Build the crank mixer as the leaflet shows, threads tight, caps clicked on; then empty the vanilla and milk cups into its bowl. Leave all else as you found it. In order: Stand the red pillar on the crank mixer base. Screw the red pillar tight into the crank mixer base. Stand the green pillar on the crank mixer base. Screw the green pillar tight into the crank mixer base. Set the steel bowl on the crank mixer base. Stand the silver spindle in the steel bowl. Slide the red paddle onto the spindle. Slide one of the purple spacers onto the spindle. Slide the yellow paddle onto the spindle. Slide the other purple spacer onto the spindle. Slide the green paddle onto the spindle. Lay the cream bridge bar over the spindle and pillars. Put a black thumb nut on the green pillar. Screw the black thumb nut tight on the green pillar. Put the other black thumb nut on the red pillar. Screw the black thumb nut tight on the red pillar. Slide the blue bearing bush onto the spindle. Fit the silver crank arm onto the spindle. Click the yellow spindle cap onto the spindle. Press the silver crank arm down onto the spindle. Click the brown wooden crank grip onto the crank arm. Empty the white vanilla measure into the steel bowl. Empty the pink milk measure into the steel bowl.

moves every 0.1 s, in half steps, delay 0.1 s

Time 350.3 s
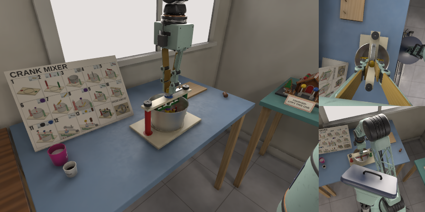C531 R516575419500600501568501426022e567391379

hold
hold
hold
hold
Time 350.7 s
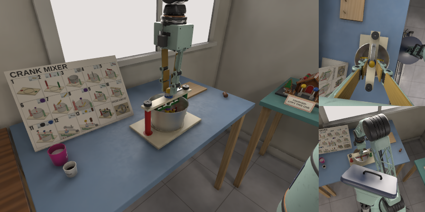C531 R516575419500600501568500426034e567391379

hold
R500478500
R503456501
R512450507
R522462516498498501500
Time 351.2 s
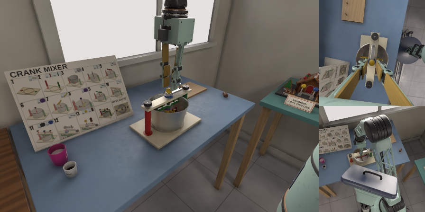C531 R516569419500600501568501426034e570389377

R545472537500494504500
R572480556505490508526
R589490569510484512500
R594500573515480512500
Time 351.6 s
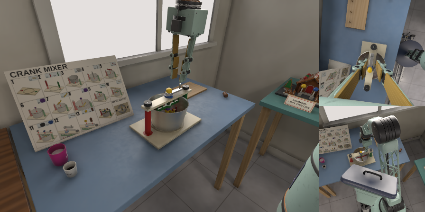C531 R530563430493600504573508432037e585383378

R594506573518480510500
R594510573523482507500
R596514572525482503500
R592516569526482500500
